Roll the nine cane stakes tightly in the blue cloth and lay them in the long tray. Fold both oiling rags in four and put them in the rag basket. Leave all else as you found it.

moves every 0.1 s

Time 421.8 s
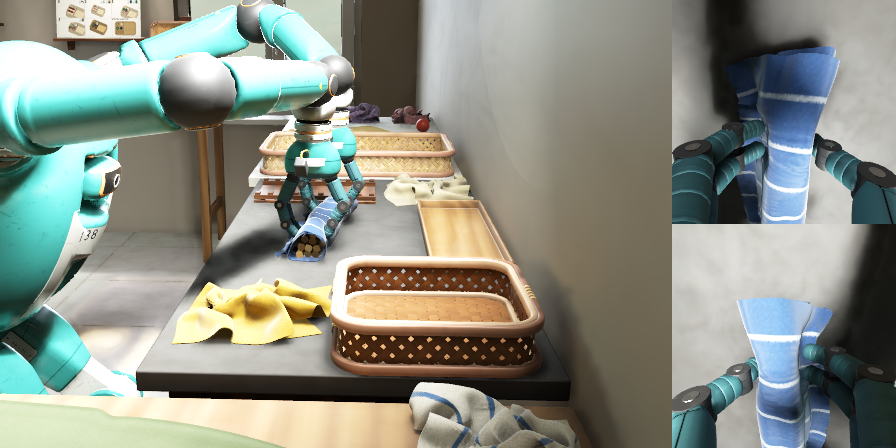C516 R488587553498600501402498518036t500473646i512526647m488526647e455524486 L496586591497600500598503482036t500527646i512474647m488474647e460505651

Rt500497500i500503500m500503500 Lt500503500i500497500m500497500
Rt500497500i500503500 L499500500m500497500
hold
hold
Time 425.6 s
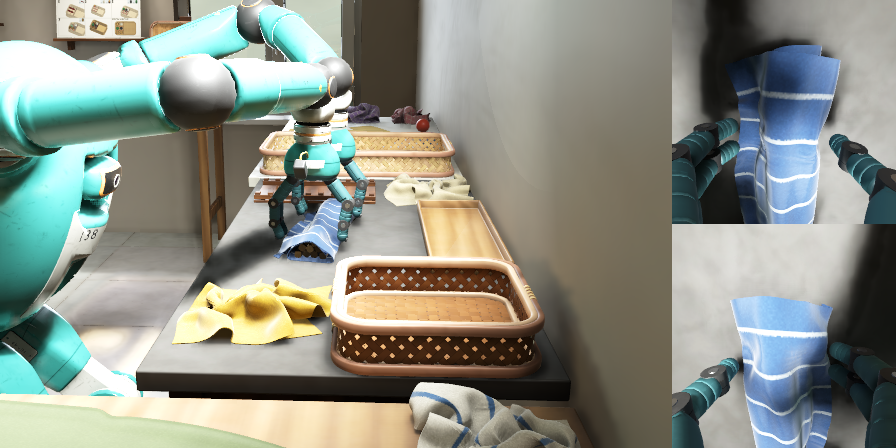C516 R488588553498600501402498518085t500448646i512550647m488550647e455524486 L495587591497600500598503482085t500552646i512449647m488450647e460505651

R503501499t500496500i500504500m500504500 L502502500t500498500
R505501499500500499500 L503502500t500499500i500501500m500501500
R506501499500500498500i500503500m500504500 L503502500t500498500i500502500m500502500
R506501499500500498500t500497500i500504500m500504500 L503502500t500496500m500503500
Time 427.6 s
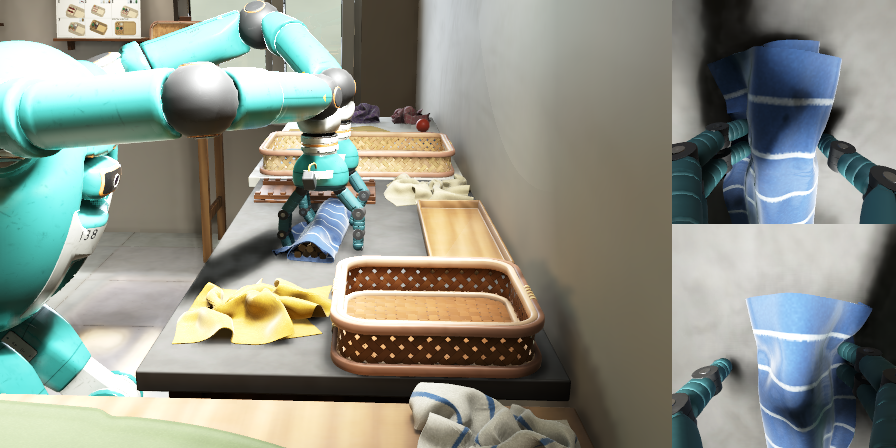C516 R492592552502600500402502518099t500441646i512558647m488558646e456526487 L497592591498600500598502482061t500540645i512461646m488461646e461508650

Lt500489499i500507500m500507500
Rm500500501 Lt500483497i500512498m500512498
Lt500482496i500515498m500514498
L500501500t500486497i500514498m500513498
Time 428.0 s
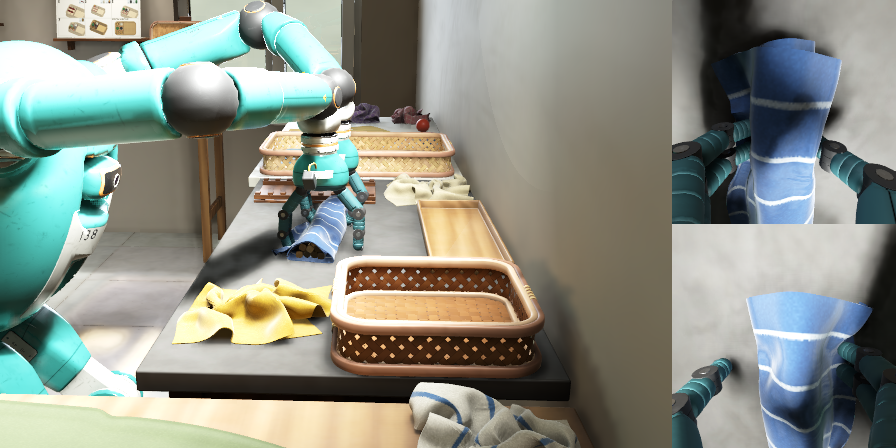C516 R492592552502600500402502518099t500441646i512558647m488558647e456526487 L497592591498600500598502482046t500530644i512466646m488467646e461508650

Ri500501500 Lt500491498i500509499m500510499
L500501500t500492499i500508499
L500501500500500501500t500493499i500506499m500507499
Lt500491498i500508499m500509499
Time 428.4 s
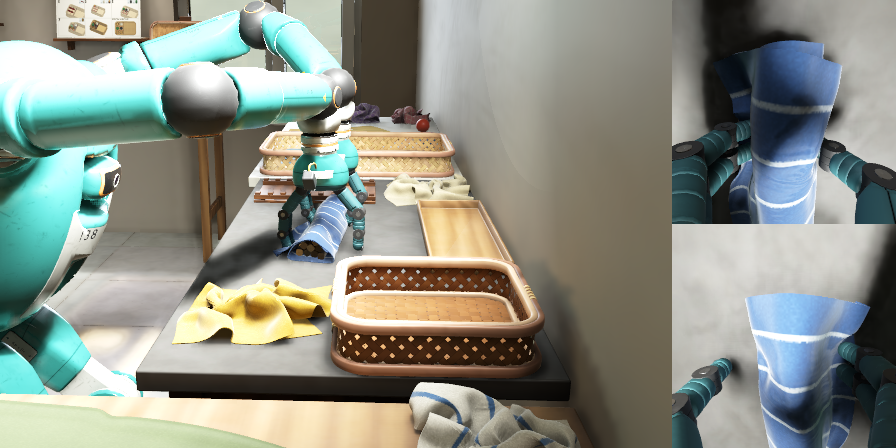C516 R492592552502600500402502518099t500441646i512558647m488558647e456526487 L497592591497600501598503482044t500530645i512469646m488469646e461508650

hold
Lt500491498
Lm500508499
Li500507499
hold
Li500506499m500507499
R499502500 Lt500487497i500510498m500511498
R498502500 Lt500484496i500513498m500514498
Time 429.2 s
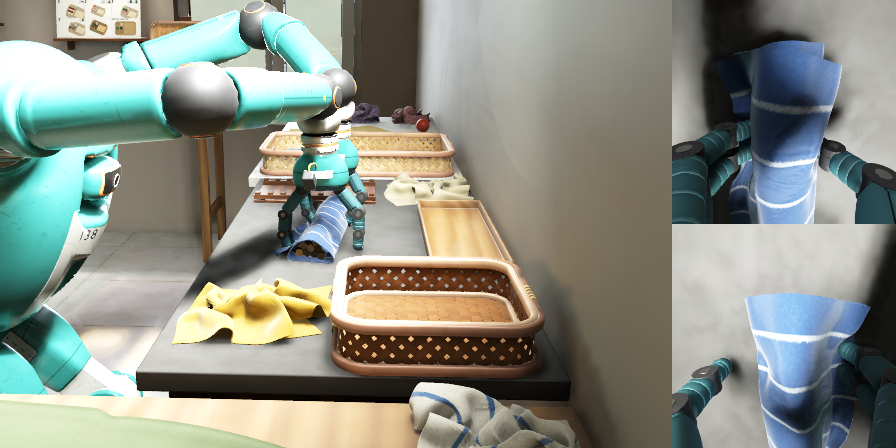C516 R492592552502600500402502518099t500441646i512558647m488558647e456526487 L497592591497600501598503482044t500530645i512469646m488469646e461508650

R496502500 Lt500483496
R494502500i500501499m500501499 Lt500484496i500513498m500513498
R494502501e499495499 Lt500488497i500511498m500511498
R493502501e499496499 Lt500488497m500511498
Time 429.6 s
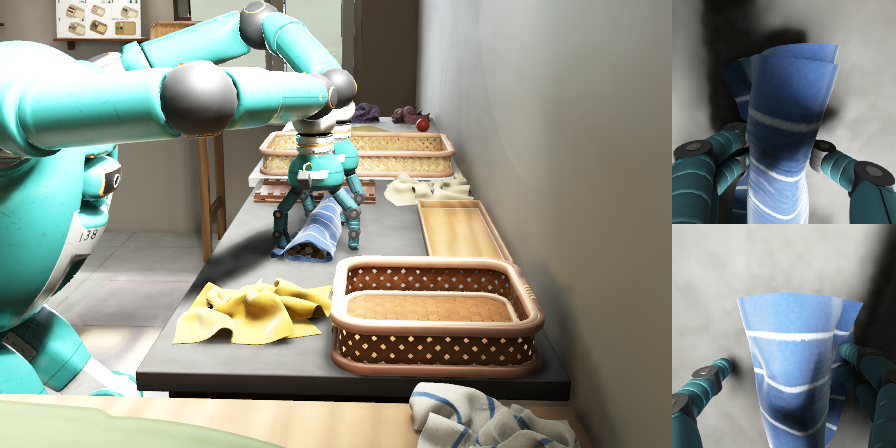C516 R490592553502600500402502518099t500441646i512558646m488557646e456525486 L497592591497600501598503482024t500519643i512478645m488478645e461508650

R493502501i500501500 Lt500488497i500510498m500511498
R494502500 Lt500488496i500511497m500511497
R494502500
R493502500m500502501 Li500511497m500511497
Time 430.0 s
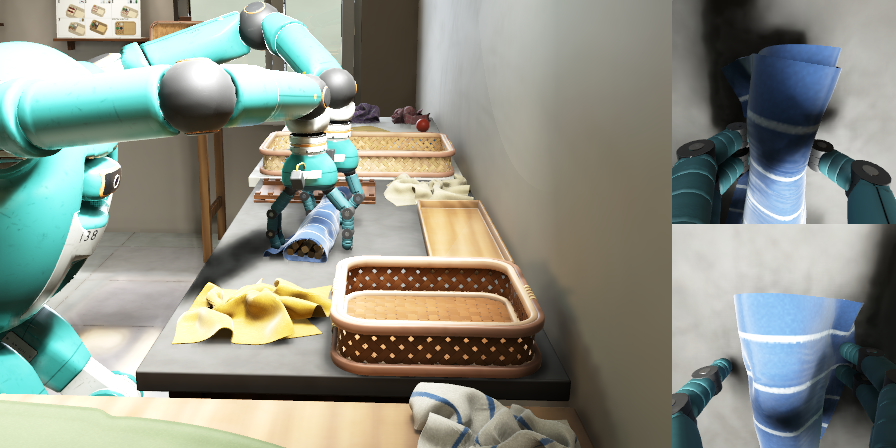C516 R488592553503600500402503518099t500441646i512559646m488557646e455525486 L497592591497600500598503482022t500518644i512479645m488479645e461508650

R493502500i500500501m500503501 Lt500489496
R493502500 Li500510498m500510498
R493503500i500499501
R494503500499499499500i500499500m500505500 Lt500490497i500509498m500509498
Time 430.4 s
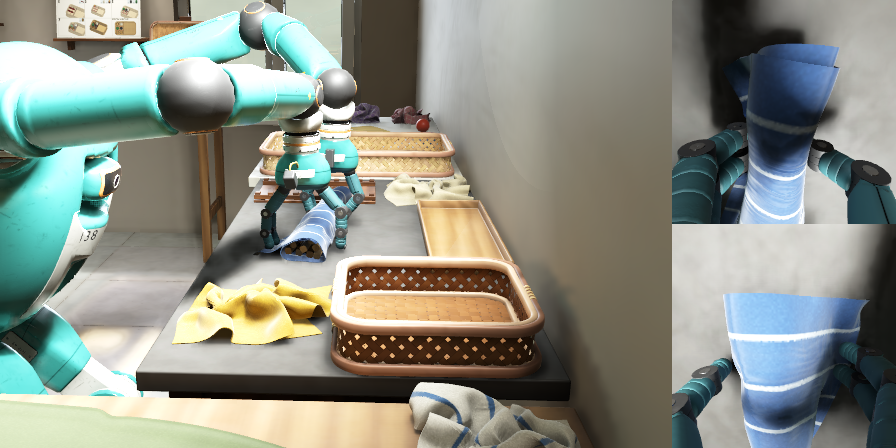C516 R485592554503600500402503518099t500441646i512559647m488555647e455525485 L497592591497600500598503482022t500518644i512479646m488479645e461508650

Rm500506500
R498503499m500507499 Lt500491498i500508498
Rm500508499 Lt500492498i500507498m500508498
Lt500493498m500507498
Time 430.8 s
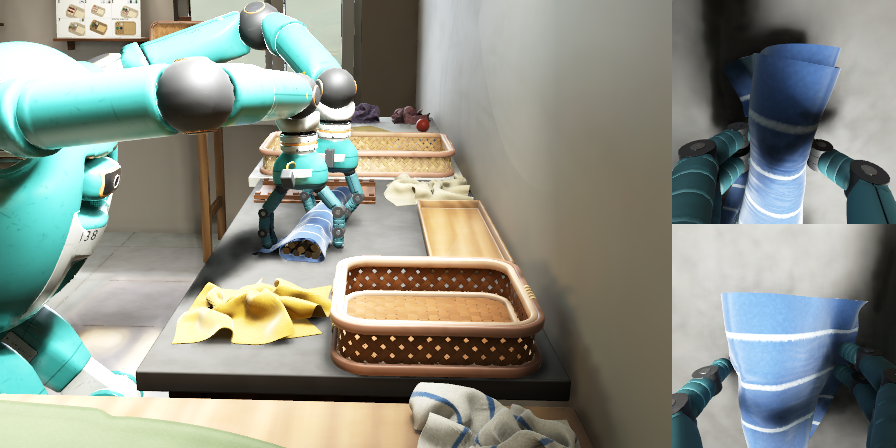C516 R484592554503600500402503518099t500441646i512558647m488556647e455525485 L497592591497600500598503482022t500518644i512479646m488479646e461508650

Rm500508499 Lt500494498i500506499m500506499
Lt500495499i500505499m500505499
Lt500496499i500504499
Rm500506499 Lm500505499
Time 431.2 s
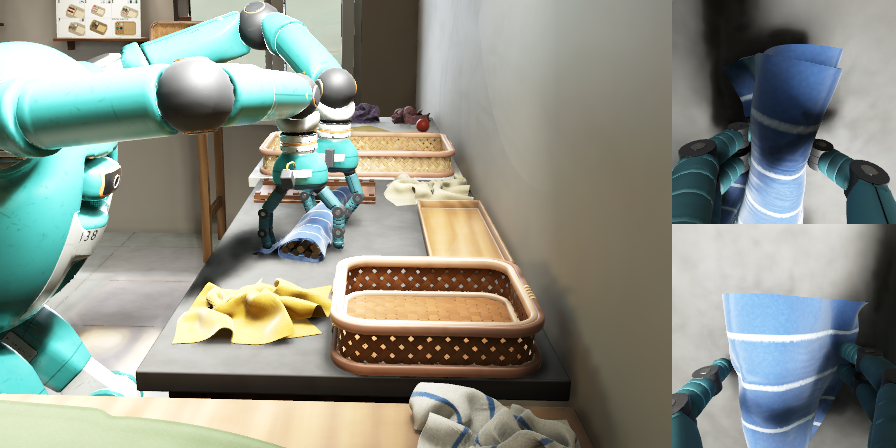C516 R484592554503600500402503518100t500441646i512558647m488558647e455525485 L497592591497600500598503482023t500519645i512479646m488479646e461508650

Lt500497499i500503500m500504500
hold
Lt500498500i500502500m500503500
Rm500503499
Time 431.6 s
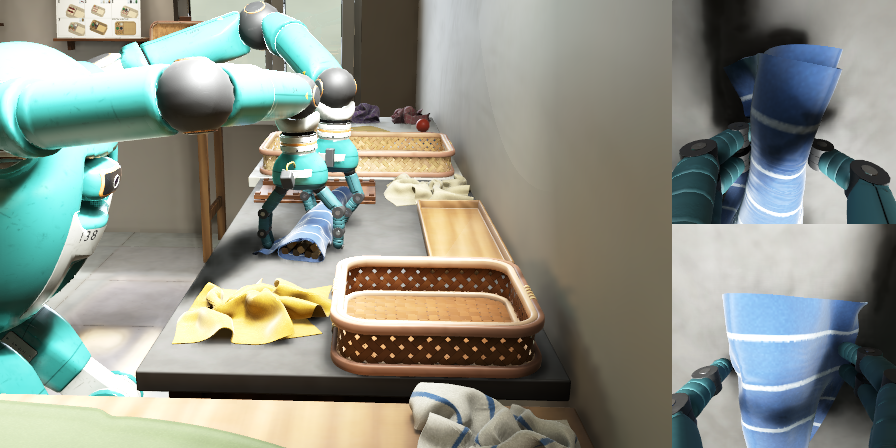C516 R484592554503600500402503518101t500441646i512558646m488561646e455525485 L497591591497600500598503482023t500520645i512479646m488479646e461508650

Lt500498500
Rm500501499 Lt500499500m500502500
Rm500497501 Li500501500
Rm500496501
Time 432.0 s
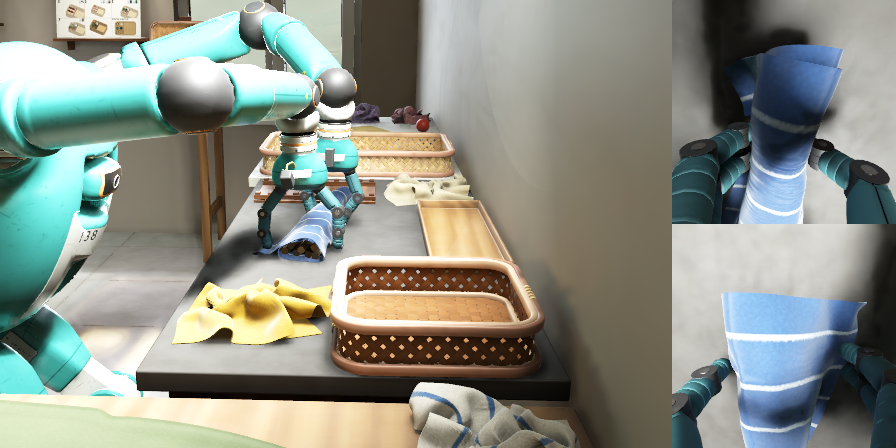C516 R484592554503600500402503518102t500441646i512558646m488562646e455525485 L497591591497600500598503482024t500520645i512479646m488479647e461508650

Rm500496501
hold
R500502499500500501500m500498500 Lt500499500
R500501500501500503500i500500501
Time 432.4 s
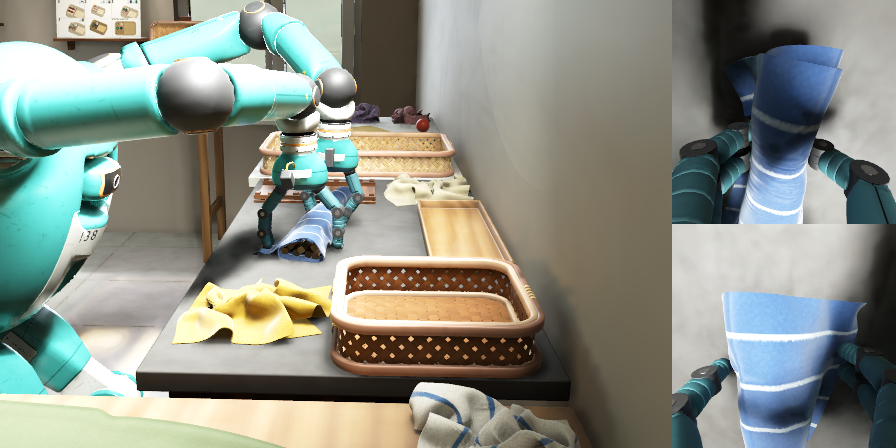C516 R484592554502600500402502518100t500441646i512557646m488559646e455525485 L497591591497600500598503482024t500520646i512479647m488479647e461508650

R501499500501500506500t500502500i500497500m500497500 Lm500501500
R502497500501500509500t500506501i500494501m500495501
R503497500501500509500t500501500i500499500m500498500
R503498501501500506500t500507501i500496501m500494501
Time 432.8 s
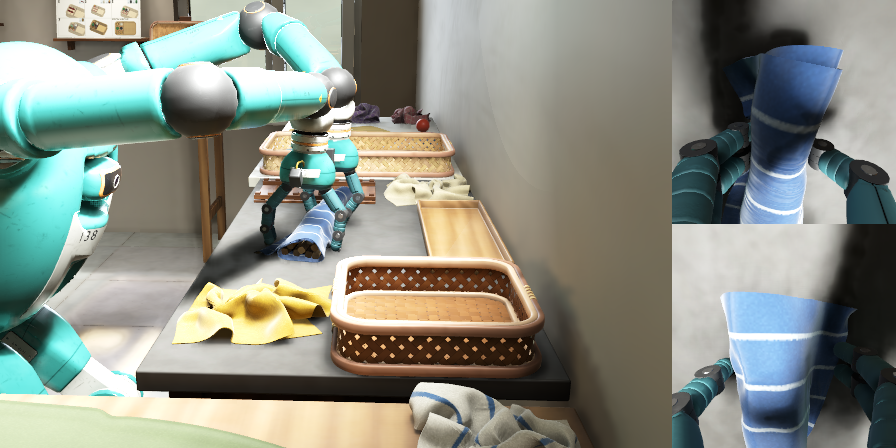C516 R484591554491600502402490518093t500445646i512554647m488555647e456526487 L497591591497600500598503482024t500520646i512479647m488479647e461508650

R503499501501501504500t500501499i500498499m500497499 Li500501500
R504499500501501503500t500501500i500498500m500497500
R504500499501501503500t500506500i500494500m500494500
R503500499500501503500t500515500i500488500m500488500
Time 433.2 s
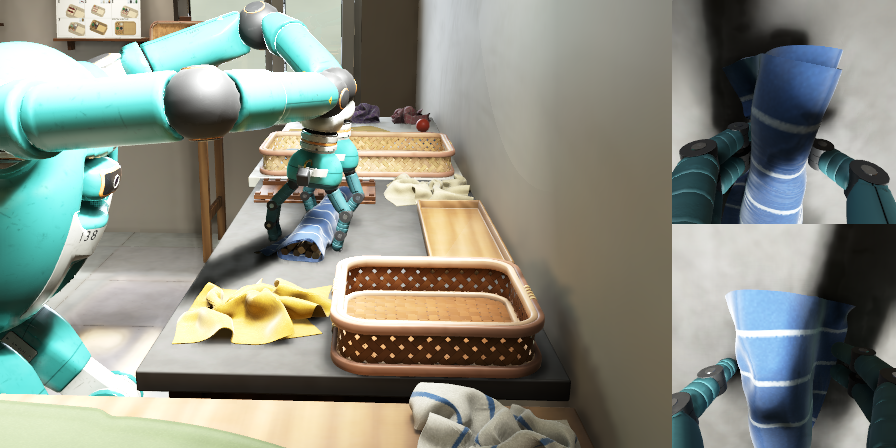C516 R486591554485599503403485519087t500447646i512551647m488551647e457527488 L497591591497600500598503482024t500520646i512479647m488479647e461508650

R503500500500501502500t500514500m500489500
R503500500501501502500t500516498i500487499m500487499
R503501500500501500500t500507499i500493500m500493500
R501502500499501497500t500492500i500505500m500505500
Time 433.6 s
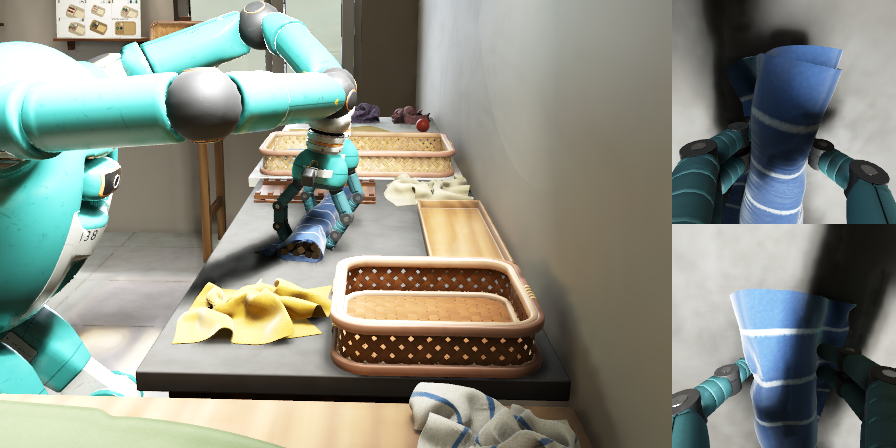C516 R487591554483599504404483520056t500464645i512538647m488537646e457528488 L497591591497600501598503482024t500520646i512479647m488479647e461508650

R500503501499501494500t500488500i500508500
R500504500498501491500t500494500i500502500m500502500e497494494
R499504499498501491500t500496500i500502500m500502500e497492495
R499503500499501493500t500499500i500499500m500499500
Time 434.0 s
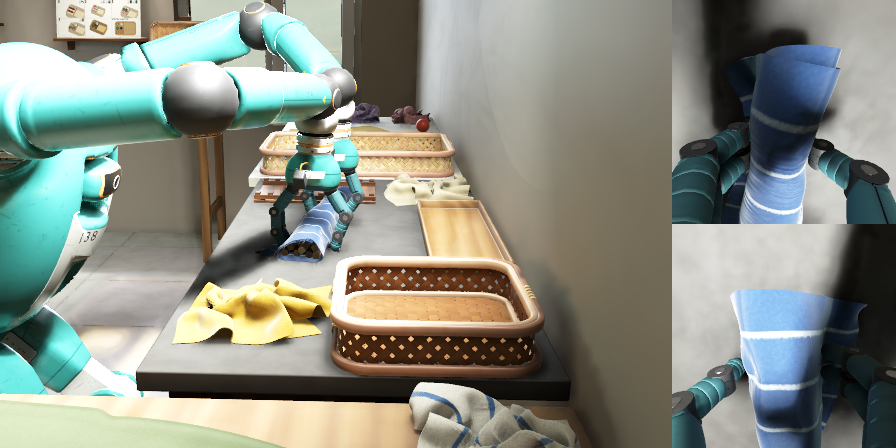C516 R487592554495600501403495522070t500455645i512543647m488542647e456526487 L497591591497600500598503482024t500520646i512479647m488479647e461508650

R500502500499501496500t500501500
Rt500501500m500499500
R501502499500501500500i500499500
Rt500506500i500495500m500495500
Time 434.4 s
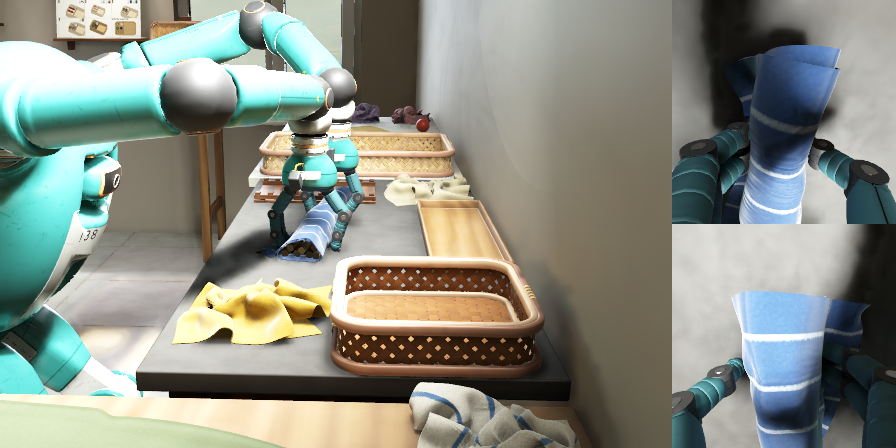C516 R487592554498600501403498523070t500455645i512543647m488543647e456525486 L497591591497600500598503482024t500520646i512479647m488479647e461508650

Rt500504500i500496500m500496500
Rt500505500i500495500m500495500
R501502500500501500500t500505500i500495500m500495500
R500502500t500506500
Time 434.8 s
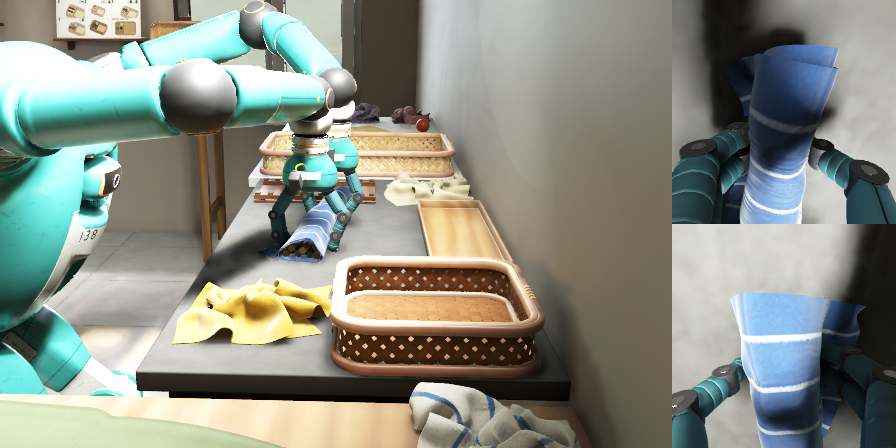C516 R487592554498600501403498524062t500460646i512539647m488539646e456525486 L497591591497600500598503482024t500520646i512479647m488479647e461508650

R499502500t500513498i500490499m500490499
R499502500t500519496i500485498m500485498
R499502500t500518496i500485498m500485498
R498501500t500515497i500486498m500487498
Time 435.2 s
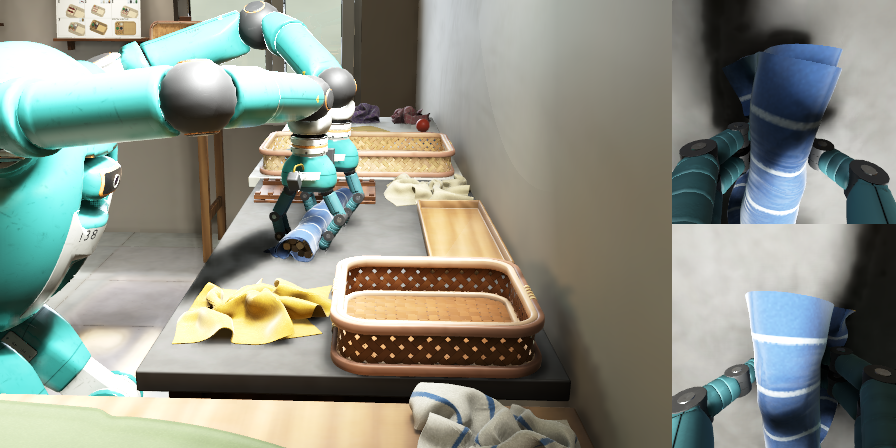C516 R486593554498600501403498525034t500476643i512528645m488526645e456525486 L497591591497600500598503482024t500520646i512479647m488479647e461508650

Rt500508499m500491499 Lm500502500
R499501501t500504500i500494500m500495500
R499501501t500502501i500497501m500498501
Rt500501501i500499501m500499501
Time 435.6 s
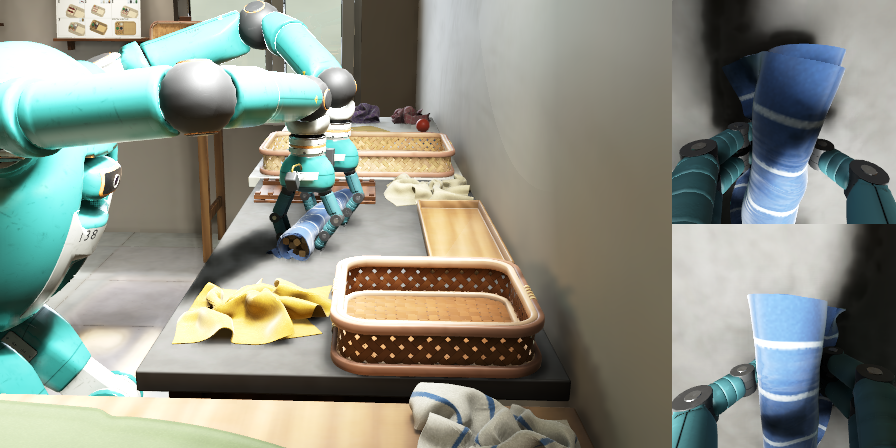C516 R486593554498600501403498525027t500478644i512522645m488521645e456525486 L497591591497600501598503482024t500520646i512479647m488478647e461508650

R499501500500500501500t500498501i500502501m500503501
Rt500494501i500506501m500507501
Rt500493501i500506501m500507501
Rt500493501i500506501m500506501
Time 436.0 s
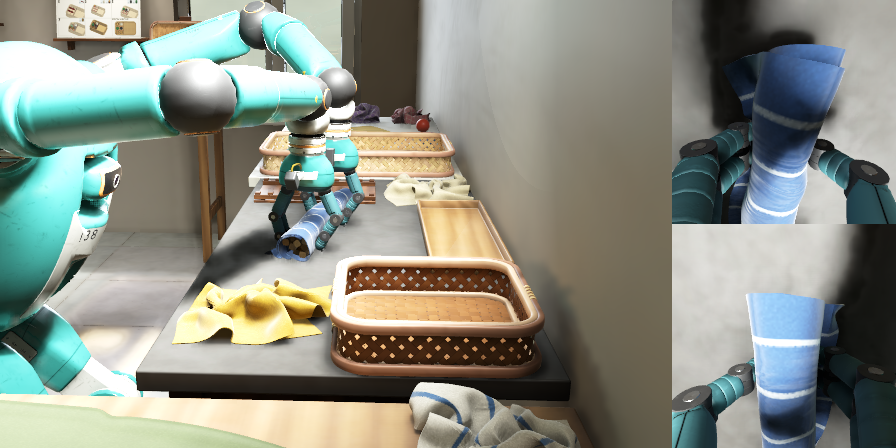C516 R485592554497600501403497525033t500475645i512525646m488525646e456525486 L497591591497600500598503482024t500520646i512479647m488479647e461508650

Rt500493501
Ri500502500m500504500
R501502500t500495500
hold
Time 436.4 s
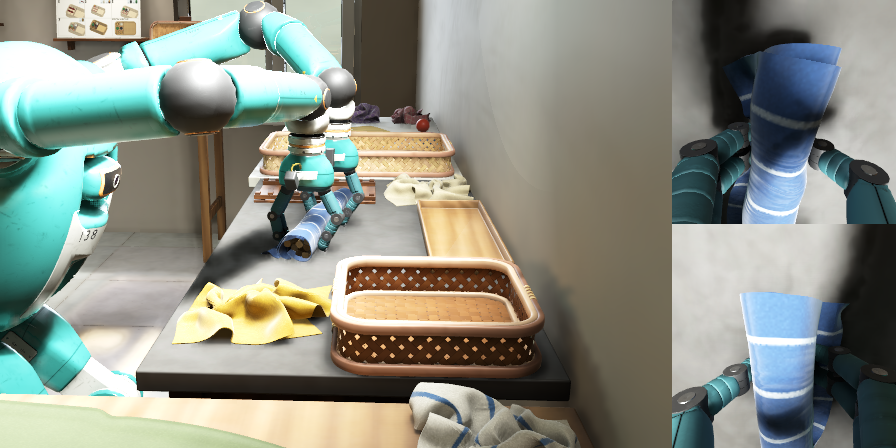C516 R485592554498600501403497525042t500470645i512529647m488530646e456525486 L497591591497600500598503482024t500520646i512479647m488479647e461508650

hold
Rt500499500i500499500
Rt500505500i500496500m500497500
Rt500510499i500493499m500493499
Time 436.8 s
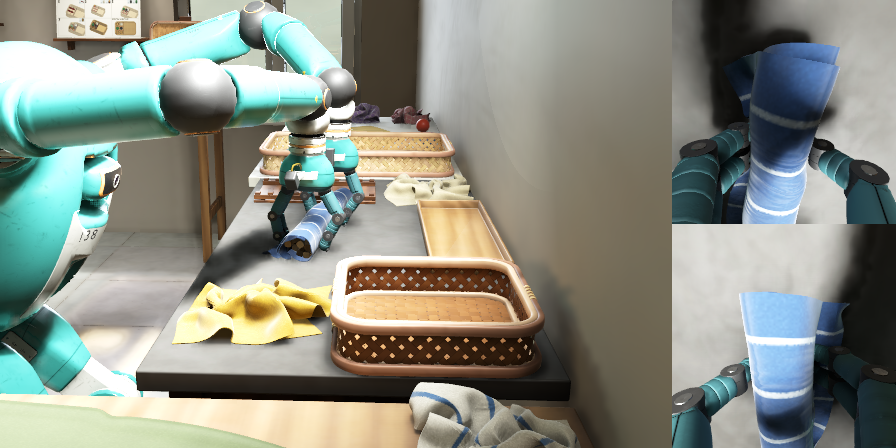C516 R485592554497600501403497525044t500469645i512529646m488530646e456525486 L497591591497600500598503482024t500520646i512479647m488479647e461508650

Rt500514497i500490498m500490498
hold
Rt500506498m500495499
Rt500503500i500497500m500498500
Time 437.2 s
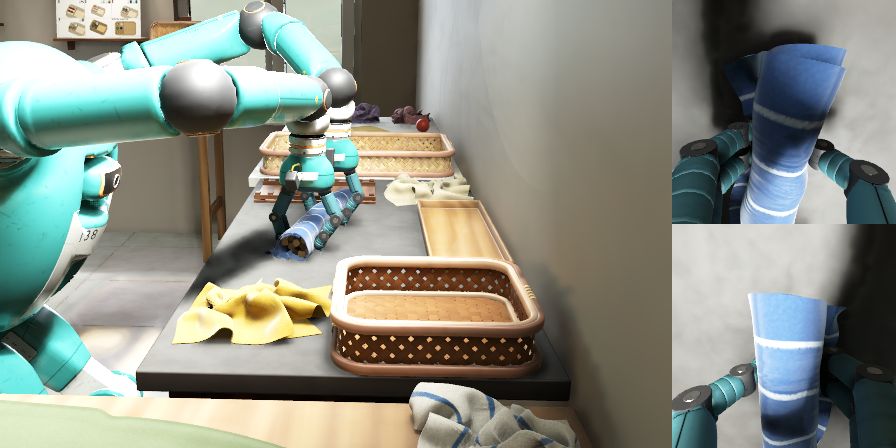C516 R485593554497600501403497525028t500478644i512523645m488522645e456525486 L497591591497600500598503482024t500520646i512479647m488479647e461508650

Rt500501501m500499501
Rt500500501i500498501m500500501
hold
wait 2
Ri500499500 Lt500499500
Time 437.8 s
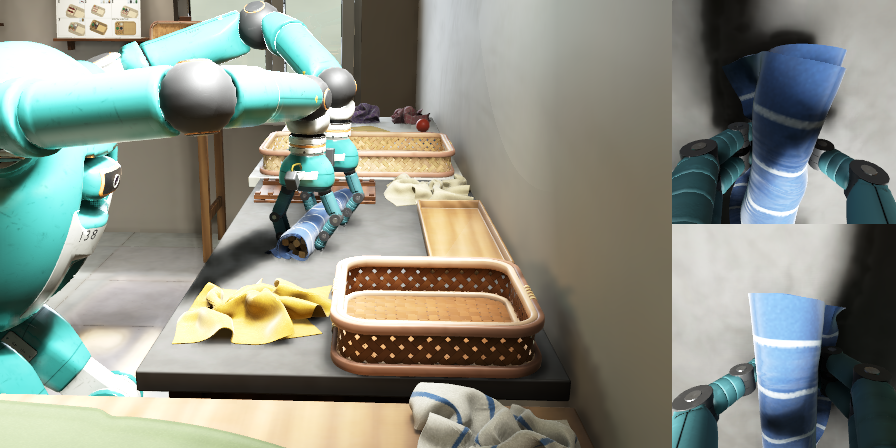C516 R485592554497600501403497525029t500476645i512523646m488523646e456525486 L497591591497600500598503482024t500520646i512479647m488479647e461508650

Rt500500501 L500502500500500499500t500501500i500499500m500501500
Rm500501500 L501502500500501499500t500503500i500498500m500499500
L502502499t500504500i500497500m500498500
L502502499500501500500t500506500i500495500m500495500
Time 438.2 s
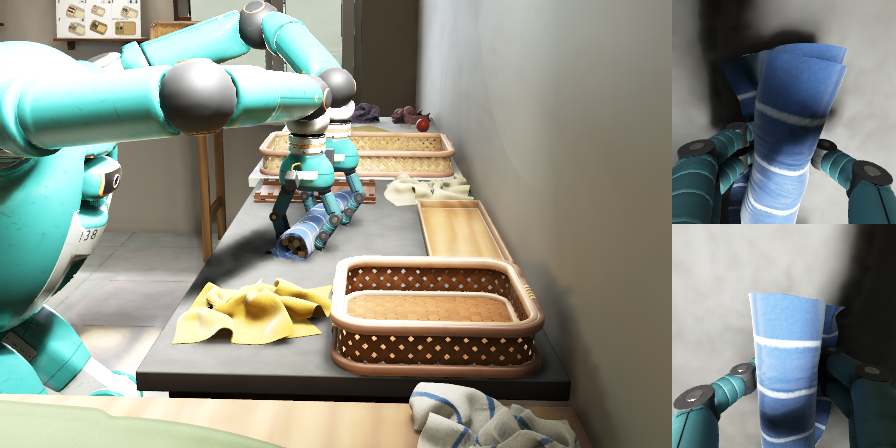C516 R485592554497600501403497525029t500477645i512523646m488523646e456525486 L497591591498600500598502481029t500523646i512477647m488477647e461508650

L503501499500501499500
Rm500499500 L503501499t500508500i500493500m500493500
L503501499i500494500m500494500
L502501499i500492500m500491500
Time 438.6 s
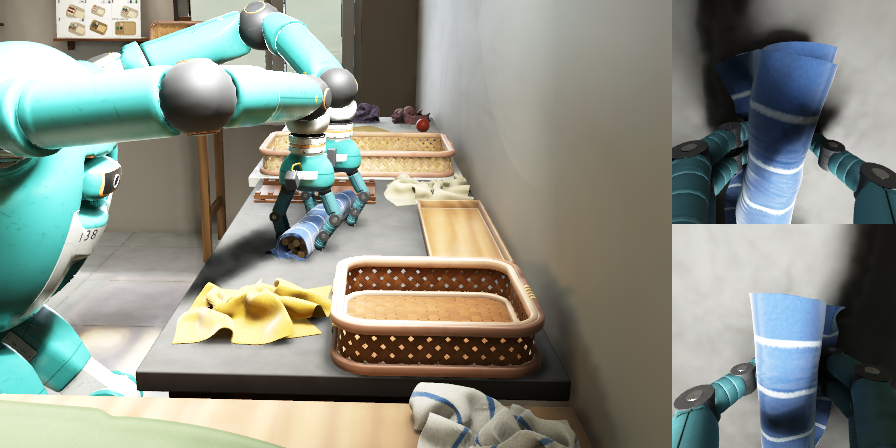C516 R485592554498600501403497525029t500477645i512523646m488523646e456525486 L498591590499600501598501480042t500531646i512471646m488471646e461508649

L502501499500501500500t500503500i500492500m500491500
L503501499t500503500i500491500m500491500
L503500499500501499500t500504500i500491500m500492500
L503500499t500505500i500492500m500493500
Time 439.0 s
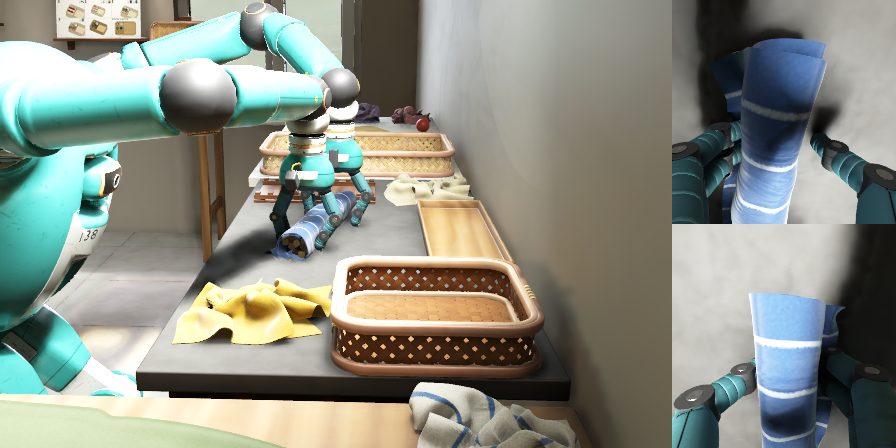C516 R485592554498600501403497525029t500477645i512523646m488523646e456525486 L499591590499600501598501478055t500534646i512462646m488462646e462509648

L503500499t500506500i500492500m500492500
L503501499499500499500i500494500
L503501499t500505500i500493500
L503500500i500496500m500499500
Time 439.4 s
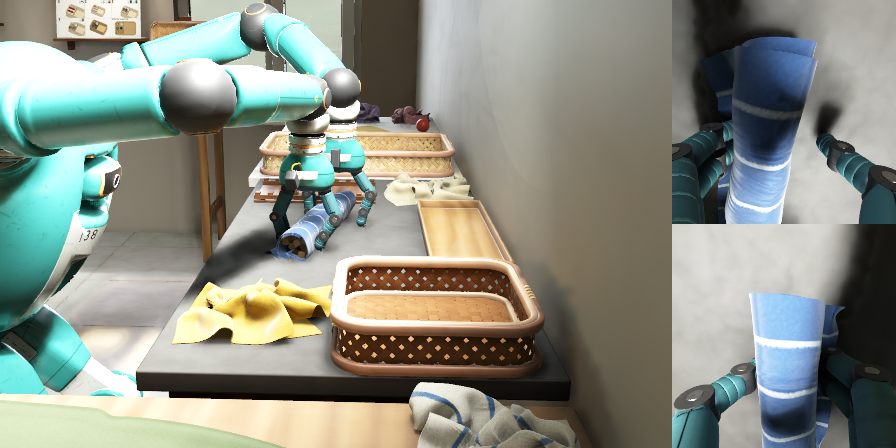C516 R485592554498600501403497525029t500477645i512523646m488523646e456525486 L501591589500600500598500478068t500540646i512455646m488456646e462509648

L503500499500501500500t500505500i500495500m500497500
Lm500499500
L503501499500501499500t500505500i500495500m500498500
Li500499500
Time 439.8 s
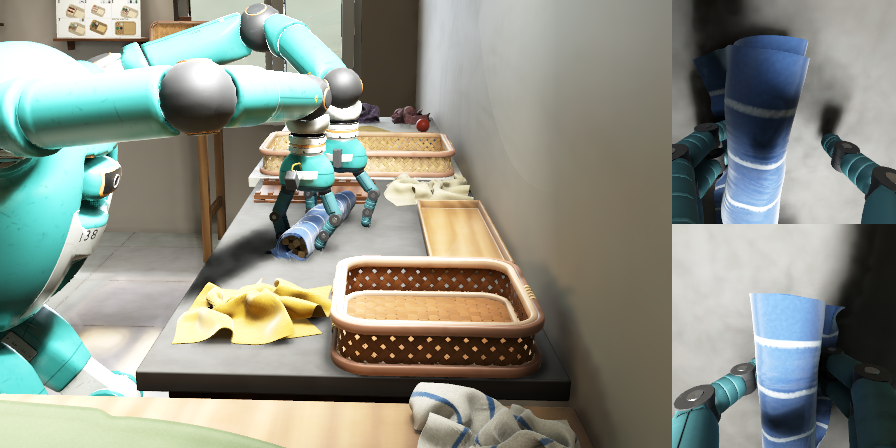C516 R485592554498600501403497525029t500477645i512523646m488523646e456525486 L502591589501600500597499477076t500545646i512450646m488454646e462509648

L503500500t500506499i500499500m500497500
L503500500t500504500m500497501
L503501499t500505500i500498501m500495501
L503501499500501499500t500504500m500497500
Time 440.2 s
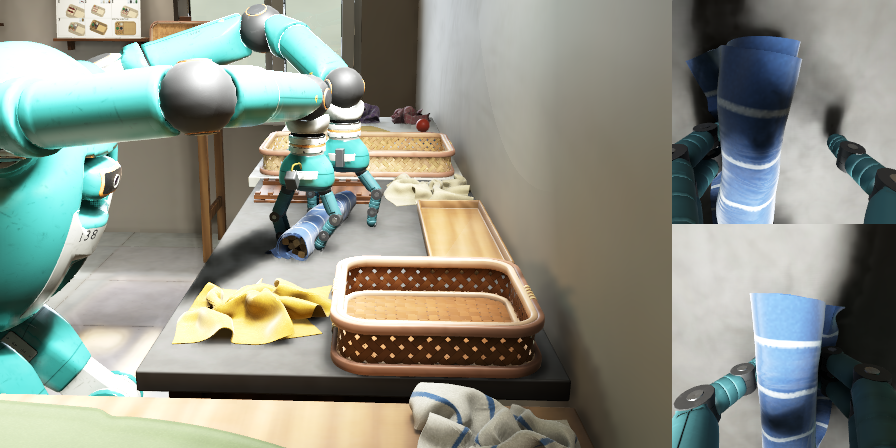C516 R485592554498600501403497525029t500477645i512523646m488523646e456525486 L503591589501600500597499477083t500550646i512450646m488451647e462510647

L503501499t500504500i500498500m500496500
L503501499t500504500i500497500m500495500
L503501499i500497500m500495500
L503501499499501499500t500504500i500495500m500493500
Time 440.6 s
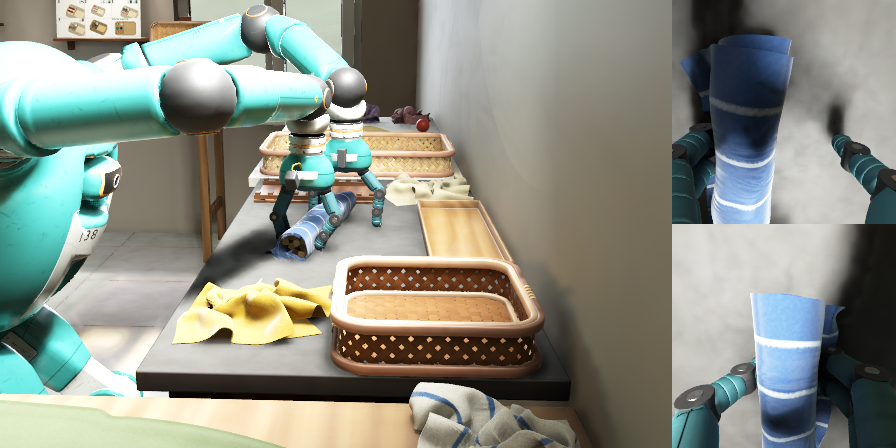C516 R485592554498600501403497525029t500477645i512523646m488523646e456525486 L504591589502600500597498476091t500554646i512446647m488446647e462510646

L503501500i500496500m500494499
L501501500500500499500t500503500i500496500m500495499
L500502500
L497502501500500499500m500501500
